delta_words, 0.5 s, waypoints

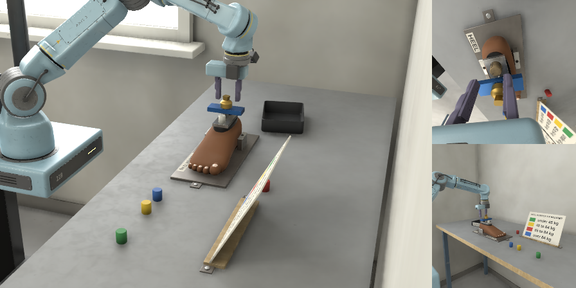R 62 528 1486, 0 100 0, 95 -1 -31, 42. Camera 667, 1 41 91, 100 -2 0

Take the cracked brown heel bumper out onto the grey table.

R left 1 down 21 away 2 tipaway 0 close 8
